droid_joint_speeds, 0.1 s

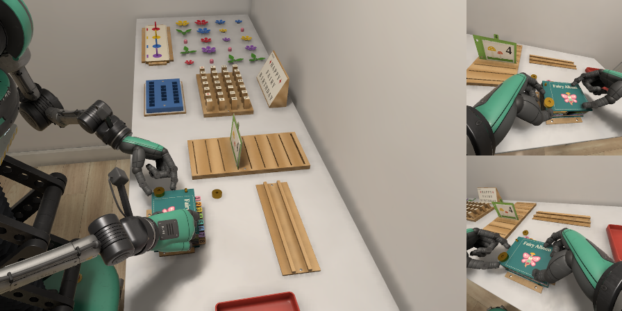R joints 26 79 -38 118 94 -26 28, 458 -190 60, -7 67 -74, 99 11 0, 38, tips 17 11 124, 16 84 125, 6 44 73, -10 40 65, -22 39 58. L joints 11 16 -43 126 -4 -59 83, 425 -78 58, 18 -75 -64, -97 -24 0, 23, tips 15 -23 124, 14 -78 125, 7 -44 73, -10 -40 65, -21 -39 59. Torso joints 223. Base. Camera 502 -804 719, 10 78 -62, 99 -11 2

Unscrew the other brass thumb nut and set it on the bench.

[-0.02, 0.01, 0.01, -0.02, 0.08, 0.01, -0.08, 0.61, 0.000, 0.000, 0.000, 0.000, 0.000, 0.000, 0.000, 0.000, 0.000, 0.000, 0.000, 0.000, 0.000, 0.000, 0.000, 0.81, 0.60, -0.08, -0.42, 2.08, 0.45, -1.12, 0.76, 0.000, 0.000, 0.000, -0.004, 0.014, 0.006, 0.000, 0.000, 0.000, 0.000, 0.000, 0.000, -0.004, 0.005, 0.014, 0.000, -0.001, 0.003, 0.01]
